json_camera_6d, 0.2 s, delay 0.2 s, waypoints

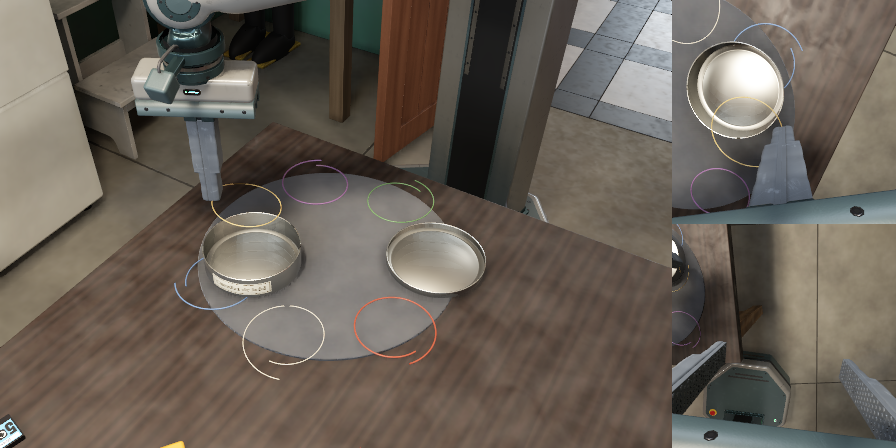R -260 -356 871, -1 74 68, -75 -46 49, 128. L -153 -45 843, -1 73 68, -100 -3 2, 0. Camera 615, 1 -74 -68
{"right": {"position": [-0.260, -0.356, 0.871], "rotation": [-0.667, 0.500, -0.553, -0.745, -0.457, 0.486], "gripper": 0.128}, "left": {"position": [-0.153, -0.045, 0.843], "rotation": [-0.038, 0.680, -0.732, -0.999, -0.034, 0.021], "gripper": 0.000}}

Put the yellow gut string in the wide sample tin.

{"right": {"position": [-0.260, -0.356, 0.871], "rotation": [-0.667, 0.499, -0.553, -0.745, -0.457, 0.485], "gripper": 0.128}, "left": {"position": [-0.136, -0.006, 0.808], "rotation": [-0.035, 0.672, -0.740, -0.999, -0.030, 0.020], "gripper": 0.000}}
